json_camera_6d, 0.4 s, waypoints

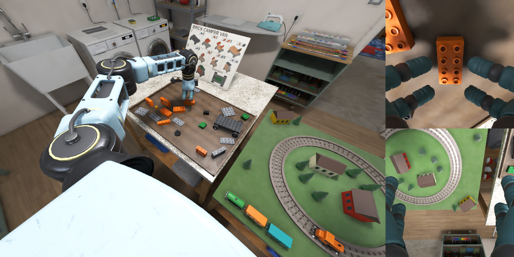R 444 -90 202, 0 61 80, -76 -51 39, 112, tips 19 -66 131, 19 66 131, -19 66 131, -19 -66 131. L -22 -169 737, 0 61 79, 9 -79 60, 32, tips 19 24 109, 19 -24 109, -19 -24 109, -19 24 109. Base. Head 40 53. Camera 1408, 0 -60 -80
{"right": {"position": [0.444, -0.090, 0.202], "rotation": [-0.645, 0.609, -0.462, -0.764, -0.513, 0.392], "gripper": 0.112, "thumb": [0.019, -0.066, 0.131], "index": [0.019, 0.066, 0.131], "middle": [-0.019, 0.066, 0.131], "ring": [-0.019, -0.066, 0.131]}, "left": {"position": [-0.022, -0.169, 0.737], "rotation": [-0.996, -0.075, 0.057, 0.095, -0.791, 0.604], "gripper": 0.032, "thumb": [0.019, 0.024, 0.109], "index": [0.019, -0.024, 0.109], "middle": [-0.019, -0.024, 0.109], "ring": [-0.019, 0.024, 0.109]}, "base": [0.000, 0.000, 0.000], "head": [0.700, 0.919]}

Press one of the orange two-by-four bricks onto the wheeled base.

{"right": {"position": [0.444, -0.090, 0.202], "rotation": [-0.645, 0.609, -0.462, -0.764, -0.513, 0.391], "gripper": 0.112, "thumb": [0.019, -0.066, 0.131], "index": [0.019, 0.066, 0.131], "middle": [-0.019, 0.066, 0.131], "ring": [-0.019, -0.066, 0.131]}, "left": {"position": [-0.021, -0.155, 0.757], "rotation": [-0.997, -0.062, 0.046, 0.078, -0.796, 0.601], "gripper": 0.033, "thumb": [0.019, 0.024, 0.108], "index": [0.019, -0.024, 0.109], "middle": [-0.019, -0.024, 0.109], "ring": [-0.019, 0.025, 0.109]}, "base": [0.000, 0.000, 0.000], "head": [0.700, 0.918]}
